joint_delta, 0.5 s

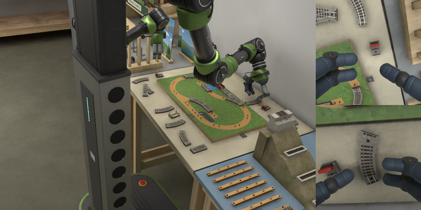R joints -15 23 73 -40 -107 -78, 582 -159 882, 0 -2 -100, 9 100 -2, 35, tips 0 -27 129, 12 25 131, -12 25 131. L joints -4 -28 142 -35 -93 -125, 300 270 974, 0 0 -100, 50 87 0, 28, tips 0 23 130, 12 -22 131, -12 -22 131. Torso joints 699. Base. Camera -514 -960 1663, 47 69 -55, 84 -54 4

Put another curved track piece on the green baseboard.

R501500478505515516501t500500500i500500500m500500500 L500500500500500500501t500500500i500500500m500500500 B500500500
